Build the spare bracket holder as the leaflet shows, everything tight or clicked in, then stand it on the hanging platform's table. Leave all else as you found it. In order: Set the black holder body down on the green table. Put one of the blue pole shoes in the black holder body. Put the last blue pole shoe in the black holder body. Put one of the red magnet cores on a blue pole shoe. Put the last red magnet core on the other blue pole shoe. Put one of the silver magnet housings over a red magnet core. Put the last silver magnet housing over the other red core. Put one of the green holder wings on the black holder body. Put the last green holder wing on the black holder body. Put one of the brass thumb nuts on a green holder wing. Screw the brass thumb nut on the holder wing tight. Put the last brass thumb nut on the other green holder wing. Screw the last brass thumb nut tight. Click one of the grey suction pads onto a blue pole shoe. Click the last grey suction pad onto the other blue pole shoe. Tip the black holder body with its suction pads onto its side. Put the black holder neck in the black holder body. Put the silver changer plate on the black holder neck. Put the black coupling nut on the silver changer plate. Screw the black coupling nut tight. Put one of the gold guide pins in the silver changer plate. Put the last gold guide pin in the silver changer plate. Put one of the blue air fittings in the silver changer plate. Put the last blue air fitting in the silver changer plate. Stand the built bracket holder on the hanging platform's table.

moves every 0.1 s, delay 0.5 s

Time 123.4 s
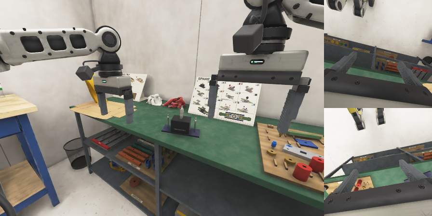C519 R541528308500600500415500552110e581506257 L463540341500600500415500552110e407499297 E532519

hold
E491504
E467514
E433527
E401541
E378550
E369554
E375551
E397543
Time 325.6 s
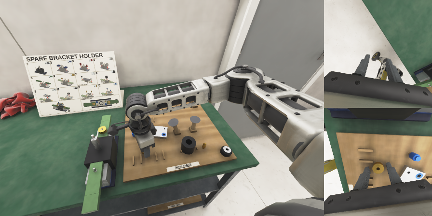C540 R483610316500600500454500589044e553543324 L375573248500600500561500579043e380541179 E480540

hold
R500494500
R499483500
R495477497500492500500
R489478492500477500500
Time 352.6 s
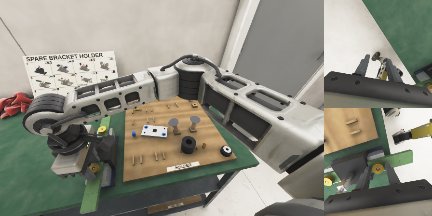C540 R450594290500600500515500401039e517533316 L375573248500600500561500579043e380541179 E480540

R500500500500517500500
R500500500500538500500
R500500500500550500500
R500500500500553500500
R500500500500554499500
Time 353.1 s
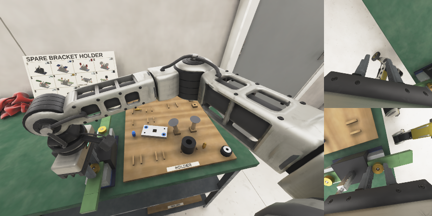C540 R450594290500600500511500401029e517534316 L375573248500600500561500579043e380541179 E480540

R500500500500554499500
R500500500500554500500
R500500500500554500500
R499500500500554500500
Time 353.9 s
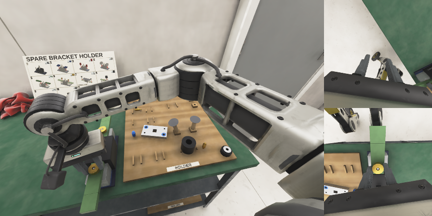C540 R450594290500600499402500479029e517534316 L375573248500600500561500579043e380541179 E480540

R499500500500554500500
R499500500500554500500
R498500500500554500500
R498500500500554500500
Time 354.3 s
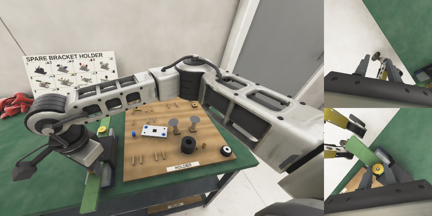C540 R450594290500600500425500566029e517534316 L375573248500600500561500579043e380541179 E480540

R498500500500554500500
R498500500500554500500
R498500501500554500500
R498500501500554500500
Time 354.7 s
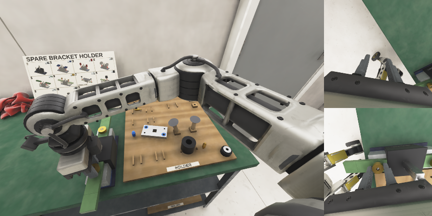C540 R450594290500600500497500600029e517534316 L375573248500600500561500579043e380541179 E480540

R499500501501554500500e501505500
R499500501501554500500
R499500501501554500500
R499500501501554500500
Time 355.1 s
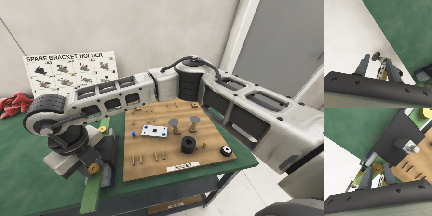C540 R450594290500600499563500577029e517535316 L375573248500600500561500579043e380541179 E480540

R499500501501554500500
R499500501500554500500
R499500501500553500500
R499500501500537500500
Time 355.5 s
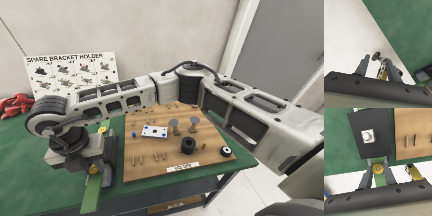C540 R450595290500600500600500506029e517537316 L375574248500600500561500579043e380541179 E480540

R500500501500516500500
hold
hold
R500500501500500500514
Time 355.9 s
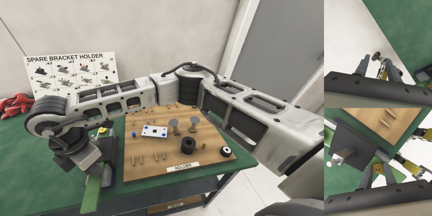C540 R450595290500600500568500427029e517538316 L375574248500600500561500579043e380541179 E480540

R500500501500500500510
hold
hold
R500500499500499500500
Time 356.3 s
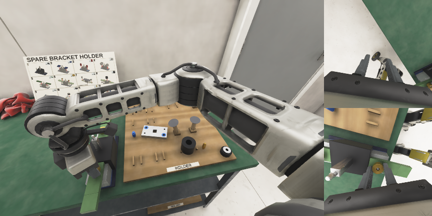C540 R450595290500600500562500422029e517538316 L375574248500600500561500579043e381541179 E480540

R500500500500483500500
R500500500500462500500
R500500500500451500500
R500500500500448500500
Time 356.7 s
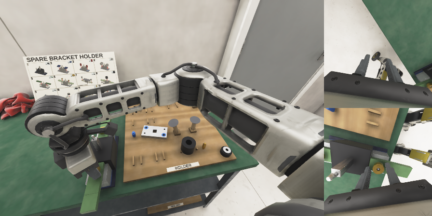C540 R450595290500600500562500422039e517538316 L375574248500600500561500579043e381541179 E480540

R500500500500447500500
R500500500500447500500
R500500500500447500500
R500500500500447500500
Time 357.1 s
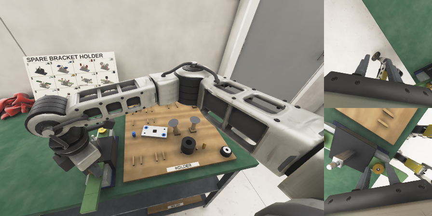C540 R450595290500600500595500469039e517537316 L375574248500600500561500579043e381541179 E480540

R500500500500448500500
R500500500500448500500
R499500500500447501500
R499500500500447501500
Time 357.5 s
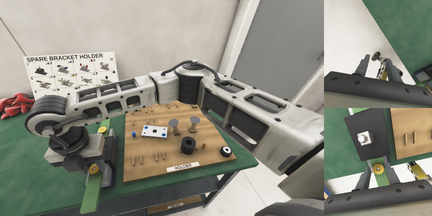C540 R450595290500600500588500547039e517536316 L375574248500600500561500579043e381541179 E480540

R500500500500447500500
R500500500500447500500
R500500500500448500500
R501500500500448500500
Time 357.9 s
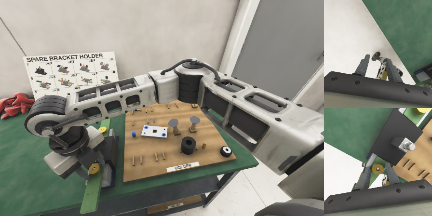C540 R450595290500600500537500593039e517536316 L375574248500600500561500579043e381541179 E480540

R500500500500447500500
R500500500500447500500
R500500499500447500500
R500500500500447500500
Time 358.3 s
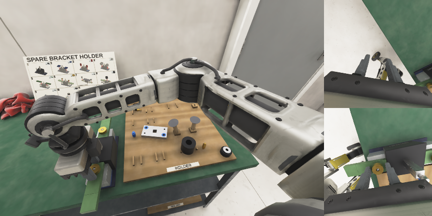C540 R450595290500600500459500591039e517535316 L375574248500600500561500579043e381541179 E480540

R500500500500448500500
R500500500500448500500
R500500500500447500500
R500500500500447500500
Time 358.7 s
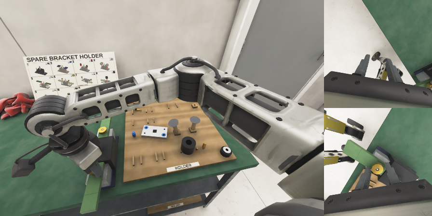C540 R450595290500600500406500533039e517535316 L375574248500600500561500579043e381541179 E480540

R500500500500447500500
R500500500500448500500
R500500500500464500500
R500500500500485500500
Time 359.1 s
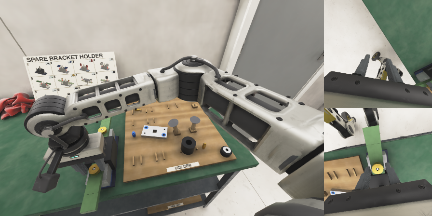C540 R450595290500600500411500455039e517534316 L375574248500600500561500579043e381541179 E480540

hold
hold
R500500500500500500481
hold
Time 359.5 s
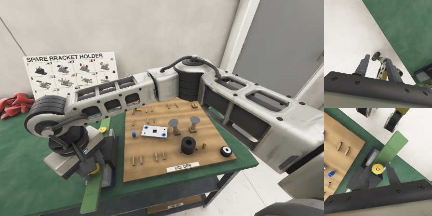C540 R450595290500600500461500408039e517534316 L375574248500600500561500579043e381541179 E480540

hold
hold
R500500500500507500500
R500500500500527500500
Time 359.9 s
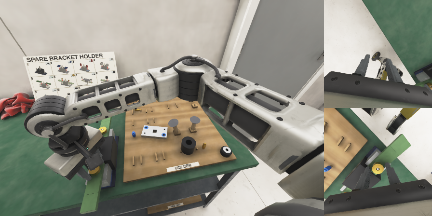C540 R450595290500600500464500407029e517534316 L375574248500600500561500579043e381541179 E480540

R500500500500544500500
R500500500500551500500
R500500500500552500500
R500500500500552500500
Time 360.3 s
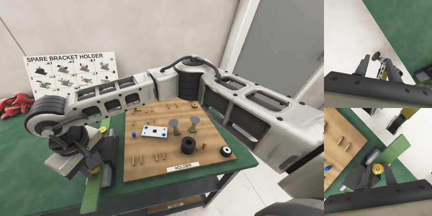C540 R450595290500600500460500408029e517534316 L375574248500600500561500579043e381541179 E480540

R499500500500552500500
R499500499500552500500
R499500499500553500500
R499500499500553500500
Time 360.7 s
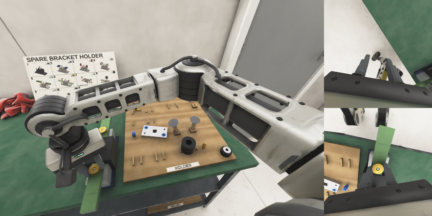C540 R450595290500600500409500458029e517534316 L375574248500600500561500579043e380541179 E480540

R499500500500552500500
R499500500500552500500
R499500500500552500500
R498500500500552500500
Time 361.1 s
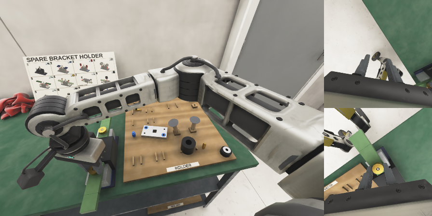C540 R450595290500600500407500535029e517535316 L375574247500600500561500579043e380541179 E480540

R498500500500552500500
R498500500500553500500
R498500500500553501500
R499500500500553500500
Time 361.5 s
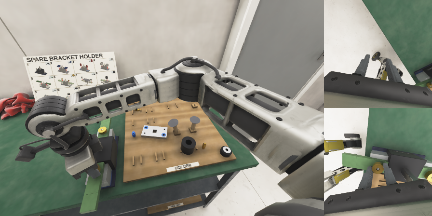C540 R450595290500600500469500595029e517535316 L375574248500600500561500579043e380541179 E480540

R501500500500553500500
R500500499500554500500
R500500499500554500500
R500500499500554500500
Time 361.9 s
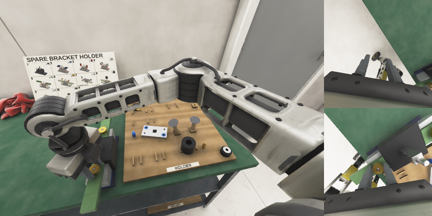C540 R450595290500600500537500593029e517535316 L375574248500600500561500579043e381541179 E480540

R499500500500547500500
R499500500500527500500
hold
hold
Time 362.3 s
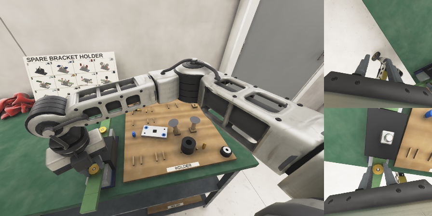C540 R450595290500600500595500530030e517536316 L375574248500600500561500579043e380541179 E480540

R499500500499502500514 L500500500500500500496
R499500500499502500509
R500500500500501500500
R500493500 L506500504499505499500
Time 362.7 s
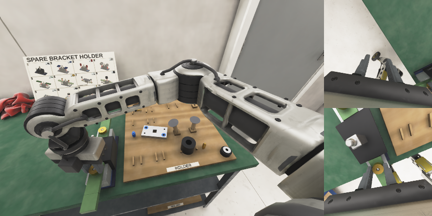C540 R450595290500600500600500498029e517536316 L375574248500600500561500579043e380541179 E480540

R501482501 L515500511498512498500
R513478508504494500500 L526499519497521497500
R529481519508485501500 L536499526496529496500
R541488527511478502500 L543499531494534496500
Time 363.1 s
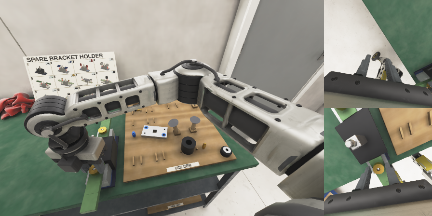C540 R450595290500600500600500496038e517536316 L375574248501600500562500579039e381541179 E480540

R547497531513474502500 L545499533493536497500
R549502532514473504500 L544499533493536497500
R548502531513473505500 L544499533493536498500e505464566
R548501530512473506500 L544498533492537499500
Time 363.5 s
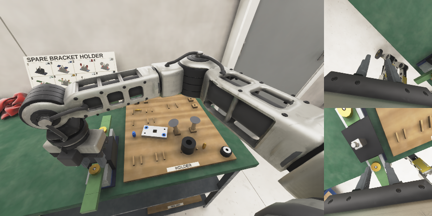C540 R458586296498600508599501511038e523531319 L388574257504600493586500552039e376533188 E480540

R548501530512474508500 L542498534492537501500
R546501529511474509500 L541499534493536502500
R545501528509474509500 L540499533494535502500
R543501526508475509500 L538499531495533503500e536489554
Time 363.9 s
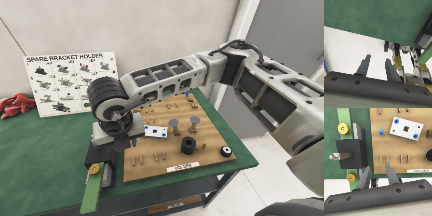C540 R477586308487596524589501546038e550528324 L405573270501598481600500506039e375516215 E480540

R540501523506478510500 L534499529495530503500e537491546
R536500520505479510500 L531498528496528504500
R533500519505481509500 L528499526497525504500
R531500518504482508500 L526499524498523504500
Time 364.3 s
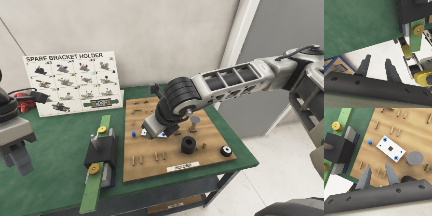C540 R500586322460587528559501580038e589531314 L426572287483595473584500446039e386507245 E480540

R530500517503483508500 L525499523498523504500
R530500516502483509500 L523501521498521504500
R530500515501482509500 L520503518499518503500
R530499515501481509500 L518504517500516503500
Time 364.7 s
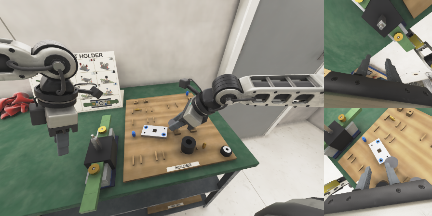C540 R515586331441578519532502595038e612533293 L439572299467592478555500417039e402505264 E480540

R532501515501480511500 L512508512500511502500
R534504516500478512500 L505514505
R526511513500483509500 L501513501
R513520507500492504500
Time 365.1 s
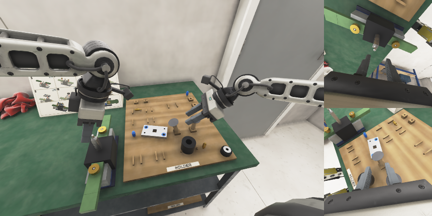C540 R529586338428569503507502600038e617534285 L449572307456589487527500404039e415506273 E480540

R505524502500498501500
R502523501 L499500500
R500515500
R500506499
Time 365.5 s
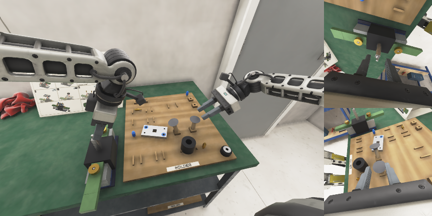C540 R541590345420558483480502598038e614536290 L451577310454588490521500402039e419508276 E480540

R500501500
hold
hold
hold
